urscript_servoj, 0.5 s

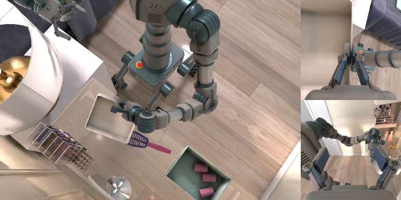R joints 42 19 2 124 -63 89 -12, 339 -94 518, -20 98 -7, 98 19 -10, 96. L joints 25 33 -14 113 -94 95 -21, 421 135 220, -2 -75 -66, -90 -28 34, 2. Torso joints 381. Camera 547 429 1531, -17 -15 -98, -65 76 0
servoj([0.7376, 0.3337, 0.0393, 2.1571, -1.0973, 1.5482, -0.2127]) # right
rq_move(0) # right
servoj([0.4320, 0.5677, -0.2397, 1.9787, -1.6480, 1.6511, -0.3739]) # left
rq_move(249) # left
set_torso([0.381])

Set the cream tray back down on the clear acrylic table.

servoj([0.7367, 0.3337, 0.0395, 2.1572, -1.0974, 1.5482, -0.2131]) # right
servoj([0.3938, 0.5303, -0.4657, 2.0048, -1.9982, 1.5521, -0.6090]) # left
rq_move(254) # left
